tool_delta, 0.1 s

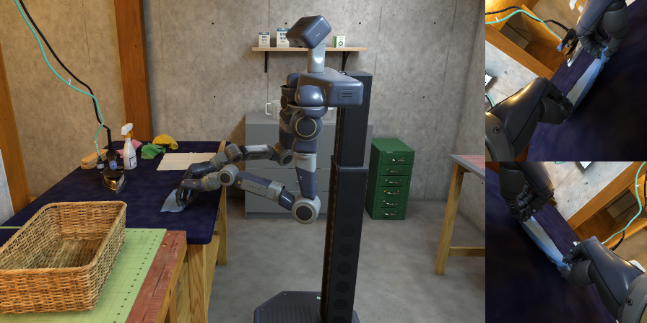R -226 624 1515, -46 89 2, -84 -43 -34, 0, tips 16 44 122, 21 57 124, 4 55 124, -12 54 122, -27 56 109. L -231 624 1359, -46 89 2, 80 42 -43, 0, tips 14 -38 125, 21 -51 126, 5 -49 125, -13 -47 122, -27 -49 110. Base. Camera 1511, 0 32 95, 100 0 0

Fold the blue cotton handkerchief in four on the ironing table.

R504488498496498500500t500505498i500494498m500499499r500501500l500501500 L505512497504498500501t502483494i499512496m500503498r500500500l500500500 B500500500
